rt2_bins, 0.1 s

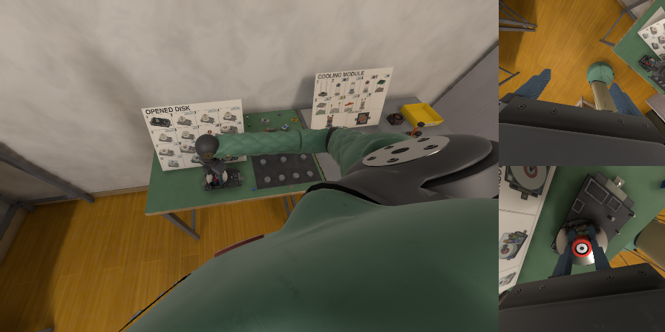R 532 -115 59, 0 0 -100, -92 -38 0, 34. L 549 500 642, 0 0 -100, 0 -100 0, 110. Base. Head -32 58. Camera 120 -32 770, 45 -28 -85, -52 -85 1

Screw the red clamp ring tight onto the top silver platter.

0 128 128 128 128 128 106 194 128 128 128 128 128 128 0 128 128 128 128 128
